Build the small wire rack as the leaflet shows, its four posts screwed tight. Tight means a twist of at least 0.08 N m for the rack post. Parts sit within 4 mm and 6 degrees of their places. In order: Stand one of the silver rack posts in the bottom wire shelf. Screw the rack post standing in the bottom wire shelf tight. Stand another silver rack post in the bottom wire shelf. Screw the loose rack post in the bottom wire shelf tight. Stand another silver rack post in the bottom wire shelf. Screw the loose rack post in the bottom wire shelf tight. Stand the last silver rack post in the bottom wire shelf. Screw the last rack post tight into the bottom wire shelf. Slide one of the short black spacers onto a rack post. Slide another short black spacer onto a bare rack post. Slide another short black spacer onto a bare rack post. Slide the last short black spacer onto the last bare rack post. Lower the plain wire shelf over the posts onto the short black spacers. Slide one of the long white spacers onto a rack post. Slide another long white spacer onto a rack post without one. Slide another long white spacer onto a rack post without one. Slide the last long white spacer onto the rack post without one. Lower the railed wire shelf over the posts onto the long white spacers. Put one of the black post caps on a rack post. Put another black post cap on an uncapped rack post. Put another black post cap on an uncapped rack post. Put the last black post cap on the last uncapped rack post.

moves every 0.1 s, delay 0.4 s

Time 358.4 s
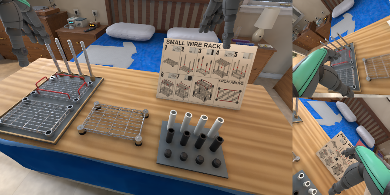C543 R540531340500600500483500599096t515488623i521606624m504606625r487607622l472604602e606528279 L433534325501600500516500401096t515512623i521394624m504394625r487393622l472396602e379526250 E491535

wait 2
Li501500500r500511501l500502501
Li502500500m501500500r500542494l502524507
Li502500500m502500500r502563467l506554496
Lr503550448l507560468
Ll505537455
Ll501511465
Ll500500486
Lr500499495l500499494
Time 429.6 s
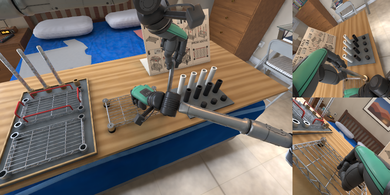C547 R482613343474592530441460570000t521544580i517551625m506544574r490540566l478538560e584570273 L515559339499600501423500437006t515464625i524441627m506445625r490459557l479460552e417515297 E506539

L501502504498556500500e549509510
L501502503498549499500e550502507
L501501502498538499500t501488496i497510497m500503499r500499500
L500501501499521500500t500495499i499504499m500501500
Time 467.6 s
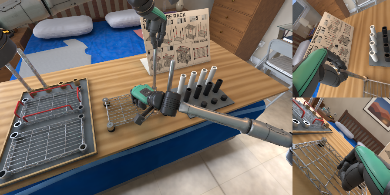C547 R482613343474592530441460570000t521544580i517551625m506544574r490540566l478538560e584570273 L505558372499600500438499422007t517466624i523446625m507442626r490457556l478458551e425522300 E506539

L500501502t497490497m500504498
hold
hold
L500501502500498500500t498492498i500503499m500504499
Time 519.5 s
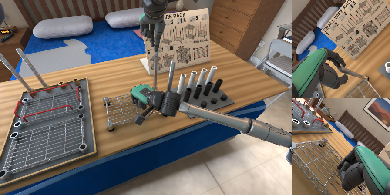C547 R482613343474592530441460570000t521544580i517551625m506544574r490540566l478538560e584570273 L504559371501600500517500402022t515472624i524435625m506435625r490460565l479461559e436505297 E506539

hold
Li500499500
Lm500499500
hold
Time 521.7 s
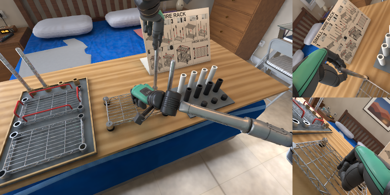C547 R482612343474592530441460570000t521544580i517551625m506544574r490540566l478538560e584570273 L505559371499600500467500405007t516466624i523440625m506446625r491460562l480461556e430507297 E506539

L500501503500533499500t500492498i499506498m500504499r500499499
L500501502500518500500t500497499i500502499m500501499r500500501l500500501
L499502502499503500500t500501500i500499500m500498500
Ri500498499 L500501501499487500500i500499500m500497500
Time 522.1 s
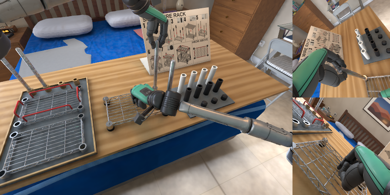C547 R482612343474592530441460570000t521544580i517551625m506544574r490540566l478538560e584570273 L505559371499600500416499446006t516465624i524441626m506447625r491460558l479461553e425518300 E506539

L499501501500475500500t500502500i499498500m500497501
L499501501500464501500t500502500i499497500m500496501e486478493
L500502500500457501500t500505500i500495500m500493500r500500501l500500501
L500501500500453500500t499504500m500491500r500500502l500500503
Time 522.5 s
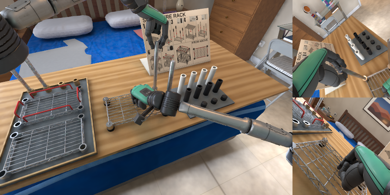C547 R481613343474592530441460570000t521544580i517551625m506544574r490540566l478538560e584570273 L505559372500600500407500462008t516467624i524439626m506447624r491460559l479461554e430522301 E506539

L501501500500452500500t499502500i500498500l500500504e514471493
L500501501500451500500r500500502
L501501502500451500500r500500502
L501501501500451500500l500500502e540487498
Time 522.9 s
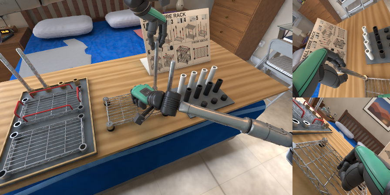C547 R482612343474592530441460570000t521544580i517551625m506544574r490540566l478538560e584570273 L505559371499600500438500422017t516470624i524435626m506440625r491460560l479461554e425515299 E506539

L501501501499453501500i500501499r499500504
L501501501499459501500t500495499i500504499m500502499r499500503
L501502501499466501500t500499500i500502500m500501500
L500502501500477500500t500496499i500501500m500501500l501500500
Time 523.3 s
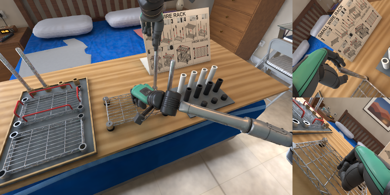C547 R482612343474592530441460570000t521544580i517551625m506544574r490540566l478538560e584570273 L505559371500600500500500400022t515471624i524434626m506435625r491460563l478461558e433505297 E506539

L500501501500487500500t501493498i499503499m500503499r500499498l501500498e516502499
Lt500501500i500499500m500500501r500500501l501500500
Lt500503501i500499501m500499501r500500501l500500501
L499501502499500500500t500505502
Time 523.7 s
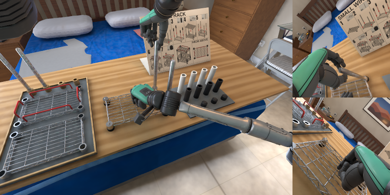C547 R481612343474592530441460570000t521544580i517551625m506544574r490540566l478538560e584570273 L505559371500600500552500414017t515469624i524437625m506436625r490460566l478461559e449505296 E506539

Lt500502501
L500502502t500498500i500503500m500503500
Lt500493500i500506500m500505500
L499501503500501500500i500506500m500505500
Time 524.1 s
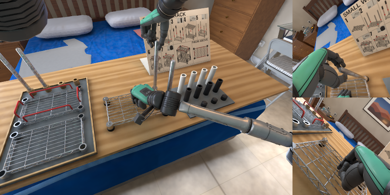C547 R482612343474592530441460570000t521544580i517551625m506544574r490540566l478538560e584570273 L505559370500600500558500418018t515469624i523436626m506436625r490460566l479461560e453505296 E506539

L499501503t500494500i500507500m500506500
L499501502500502500500t500500499i500501499m500505500
L500502502500504500500m500506500
L500502502500507500500m500506500
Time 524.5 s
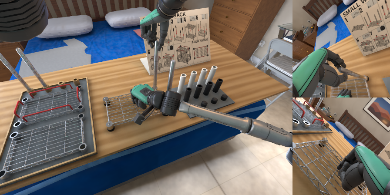C547 R482612343474592530441460570000t521544580i517551625m506544574r490540566l478538560e584570273 L505559370500600500558500418012t515467625i524440626m506440626r490460566l478461560e453506296 E506539

L500501502499515500500t501490497i499507498m500502498r500500499l501500499
L500501502499523500500t501483496i499510498m500503497r500500497l501500497
L499501502500531499500t501482495i498510497m500504496e468494500
L499501502500536499500t501484495i498510497r500500497l501500497
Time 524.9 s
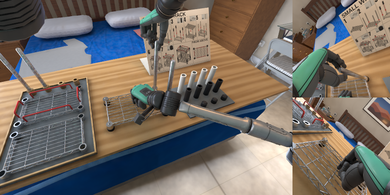C547 R482612343474592530441460570000t521544580i517551625m506544574r490540566l478538560e584570273 L505559371500600500554500416010t515468625i524440626m506446626r490460566l478461560e452505296 E506539

L499501502500538499500r500500497l501500497
L499501503499538499500t502483494i498512496m499506497
L499501503499538499500t502481493m499508496r500500497l500500498e472511501
L500501503500538500500t502480493i497514495r500499497l500500498
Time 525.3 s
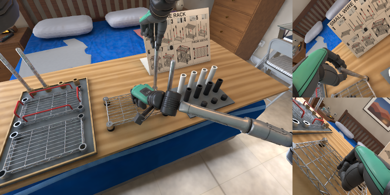C547 R482612343474592530441460570000t521544580i517551625m506544574r490540566l478538560e584570273 L505559371500600500522500402006t515465624i524442626m507446625r490460563l479461557e443504296 E506539

L500501503500538500500l500500498
L500501503500539499500m500504498r500499498l500499498
L499501503499539499500r500499498
L499501503500539500500
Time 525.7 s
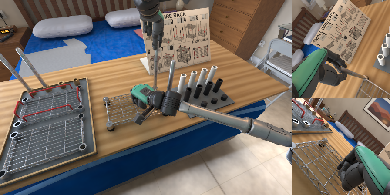C547 R482612343474592530441460570000t521544580i517551625m506544574r490540566l478538560e584570273 L505559371499600500469499405004t515465624i525442626m506448624r490460560l479461554e430507297 E506539

L500501503500539500500
L500501502500536500500i496515494r500499499l500499499e520516507
Ri500499499 L500501502500524499500
Lt499480492i496516494m500502499r499498499l500499499
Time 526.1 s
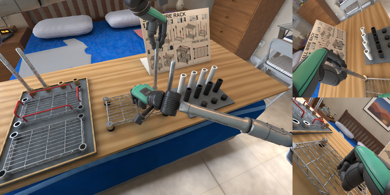C547 R482612343474592530441460570000t521544580i517550625m506544574r490540566l478538560e584570273 L505559371500600500425500434004t516464624i526441626m506448624r490459557l478460552e424516299 E506539

hold
Lm499500500
hold
hold
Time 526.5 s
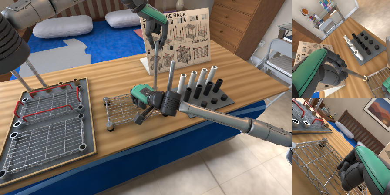C547 R481612343474592530441460570000t521544580i517550625m506544574r490540566l478538560e584570273 L505559372500600500405500469003t518464625i525441626m506450623r490458556l478459551e430523301 E506539

hold
Ri500499499
Lt498481493i495517493m501500500
L500501502500499500500t499489497i497510497
Ri500499499 L500501502500497500500t500499500i500501500m499500500
L500501502500492500500t500501500i501499500m500499500
L500501502500482500500i500499500m500498500
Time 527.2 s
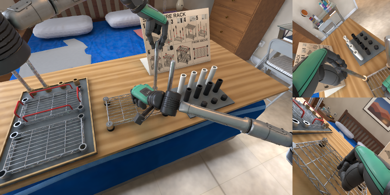C547 R482612343474592530441460570000t521544580i517551625m506544574r490540566l478538560e584570273 L505559371500600501405500469003t517463624i526441626m505450623r490457556l478458551e430523301 E506539

L500501501500471500500t500501499i500498499m500497500
L499501501500460500500t500502499i500497499m500496500e486475492
L500501500500452500500t499508499i499493499m500488501r500501502l500501501
L501501500500448500500t499508500i498495500m500488502r500502506l501502506
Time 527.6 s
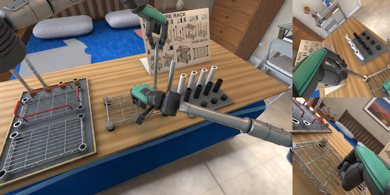C547 R482612343474592530441460570000t521544580i517551625m506544574r490540566l478538560e584570273 L505559372500600501408501462006t517466625i526439627m505449623r490457556l478458551e429522301 E506539

L501501501500449500500t499504501i498498500m501491502r500501504l500501504e521471494
L501501502500457500500r501503504l500501503
L500501502500467500500t499498500i499502499r500501506l501501505
L500501502499478500500t499498500i500503500m500501500r500500502l501500502
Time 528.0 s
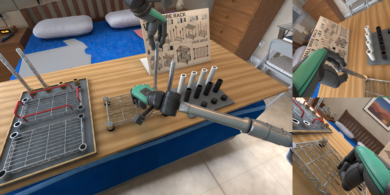C547 R482612343474592530441460570000t521544580i517551625m506544574r490540566l478538560e584570273 L505559371500600501443501418018t516470624i526434626m505440624r490458557l478459551e424514298 E506539

L500501502499488500500i500502500r500500502l501500502
L500501502500495501500t500499500r500500502l500500501
L499501502r500500502
Ll500500501
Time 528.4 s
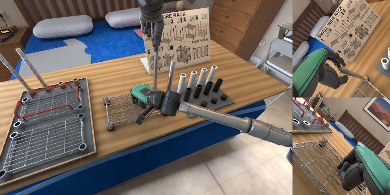C547 R481612343474592530441460570000t521544580i517551625m506544574r490540566l478538560e584570273 L505559371500600501495501400022t515472625i524434625m506435625r490460564l478461558e432505297 E506539

hold
Lt500497500i500504500m500503500
Lt500495500i500506500m500505500
L501502501499501499500t500495500i500506500m500505500
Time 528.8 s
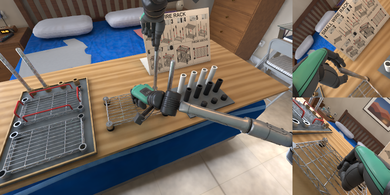C547 R482612343474592530441460570000t521544580i517551625m506544574r490540566l478538560e584570273 L505559371499600501502501400020t515471624i524436626m506436625r490460566l478461559e435504297 E506539

Lt500495500i500506500m500505500
L500501502500502500500t500501500i500501500m500505500
L500501502500505500500t500501500m500505500
L500501502500509500500i499501499m500505500
L500502502499516500500t501492498i499506498m500502498e489503500
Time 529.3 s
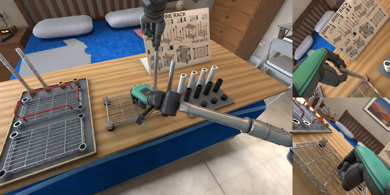C547 R482612343474592530441460570000t521544580i517551625m506544574r490540566l478538560e584570273 L505559371500600501501501400011t515467625i524441626m506441625r490460566l478461559e435505297 E506539

L499502502499521500500t502484495i498510497m500505496r500500497l501500498
L499501502500523499500t502477492i498513496m499508495
L499501502500524499500t501482494i498511496m499506497r500500497l501500497
L500501502500524500500r500500497
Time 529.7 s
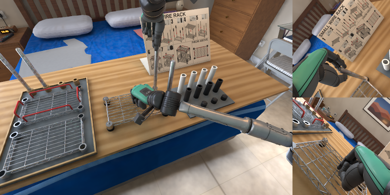C547 R482612343474592530441460570000t521544580i517551625m506544574r490540566l478538560e584570273 L505559371500600501492501400010t515468625i524441626m506445626r490460566l478461559e433505297 E506539

L500501503500524500500i497512496r500500497l501500498e491511502
L500501503500524500500t498484494m501503498r500500497l500500498
L499501503499524499500
L499501503499524500500t496483494i497513495r500499497l500500498
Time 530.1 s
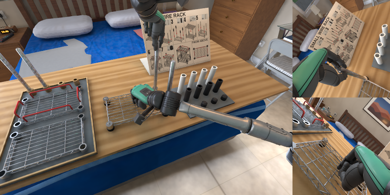C547 R482612343474592530441460570000t521544580i517551625m506544574r490540566l478538560e584570273 L505559371500600501461501408005t517465624i525442626m505447624r490460563l479461557e427508297 E506539

L500501503500522500500t495481493i497515494m500503499l500499498
L500501502500517500500t495478491i497517493r500499498l500499498
L500501502500500500500t494481493i497516494m500501500r500499498
Li497516494l500499499
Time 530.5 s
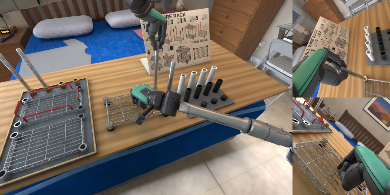C547 R482613344474592530441460570000t521544580i517551625m506544574r490540566l478538560e584570273 L505559371500600500433501426005t520465624i524441627m506448623r490460560l479461554e424514298 E506539

Lr499499499l500499499
Lt494481492r499499499
hold
Lt495482493i497515494
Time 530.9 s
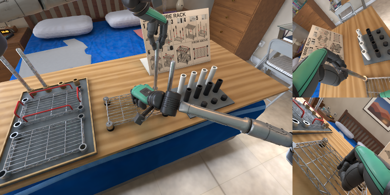C547 R482612343474592530441460570000t521544580i517551625m506544574r490540566l478538560e584570273 L505559371500600501424501435004t519464624i524441626m506449623r490459557l478460552e424518299 E506539

L500501502500499500500t497491498i499507498m500501500
L500501502500497500500t501500500i501500500m500499500
L500501502499495500500t500501500i500499500
L500501502499492500500t500501500i499498500m500498500
L500501502500492500500t500502500i499498500m500497500
L500501501500493500500t500503499i499497499m500496500
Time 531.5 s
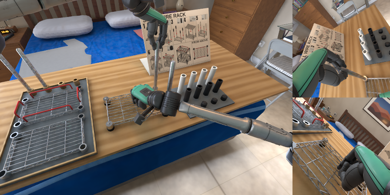C547 R482613344474592530441460570000t521544580i517551625m506544574r490540566l478538560e584570273 L505559371500600501425501434005t518465624i524441626m506449624r490458556l478459551e424517299 E506539

Lt499509499i500493499m500486501r500501502l500501503
Lt498507500i500494499m500484501r500502506
Lt498503500i500497500m500489501r500501505l501503504
Ri501498499 Lm500497501l501501505
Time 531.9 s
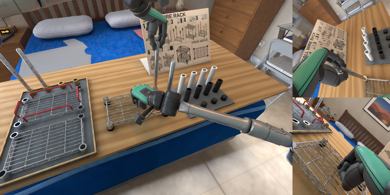C547 R482613343474592530441460570000t521544580i517551625m506544574r490540566l478538560e584570273 L505559371500600501432501427010t518467625i524438627m506447624r490458556l478459551e424516299 E506539

Lt499498500i500501500m500499501r500500505
L500502502500498500500t499498500i500502499l500500503
L500502502500496500500t500493499i500504499m500502499r500500502
Ri500498499 L500501502500489500500t499500500i500501500m500503500r500500501
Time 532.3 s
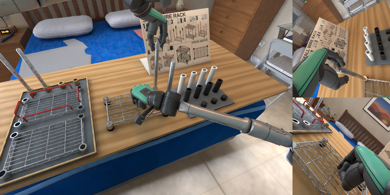C547 R482613343474592530441460570000t521544580i517551625m506544574r490540566l478538560e584570273 L505559371500600501434501425027t516475624i524432626m506431625r490460561l478460555e424515299 E506539

L499500502500480500500t500497499i500502500m500503499e506484497
L500501502500470501500t499503500i500499500m500501500
L500501502500464501500t500502501i500499500
L500502502500460501500
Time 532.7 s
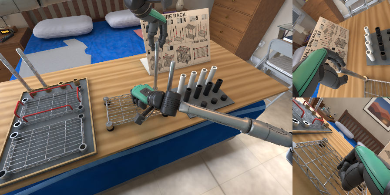C547 R482612343474592530441460570000t521544580i517551625m506544574r490540566l478538560e584570273 L505560371500600501436501423023t515471624i524434625m506431625r490460565l478461559e424515298 E506539

L500501502500459500500e531487499
L500501502500461500500
L500501502500466500500t500498500
L500501502500474500500t500497499e527497499
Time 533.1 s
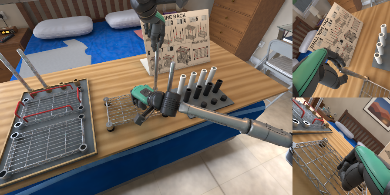C547 R482613344474592530441460570000t521544580i517551625m506544574r490540566l478538560e584570273 L505560372500600501469501405022t515472624i524435625m506434625r490460566l478461559e428509298 E506539

L500501502499484501500t501491498i500503499m500503499r500500499l501499499
L500500502499492501500t500497499i500501500m500501500r500500501l501500500
Lt501491498i500503499m500503499r500500499l501500499
Lt501485496i499505499m500505498r500500497l500500497
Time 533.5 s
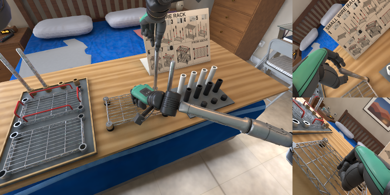C547 R481612343474592530441460570000t521544580i517551625m506544574r490540566l478538560e584570273 L505559371500600501521501402023t515472625i524434625m506434625r490460566l478461559e440505297 E506539

Lt502485495i499506498m500506498l501500497
Lt500503501i500496502m500497502r500500502l500500502
L499501504i501495501m500501502
L500501503500501500500i501496501
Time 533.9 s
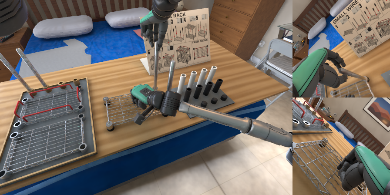C547 R482612343474592530441460570000t521544580i517551625m506544574r490540566l478538560e584570273 L505559371499600500536500407017t515469624i524436625m506436625r490460566l479461559e445504297 E506539

Lm500504500
L500501501500502500500m500504500
L499501502500504499500m500504500
L499501502500507499500m500505500
